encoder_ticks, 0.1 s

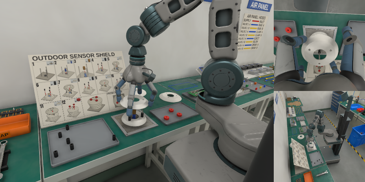R joints 10 -56 3 128 0 48 -12, 427 176 105, 0 0 -100, 54 84 0, 112, tips 0 -63 157, 98 0 155, 0 68 157, -100 0 155. Torso joints 538. Base. Camera -136 396 411, 85 -34 -40, -35 -94 5
2164,1414,2084,3509,2050,2596,1911,112,0,-63,157,98,0,155,0,68,157,-100,0,155,538,0,0,2048

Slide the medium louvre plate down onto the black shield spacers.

2165,1414,2088,3514,2050,2587,1912,98,0,-50,157,98,0,155,0,45,156,-97,0,156,538,0,0,2048
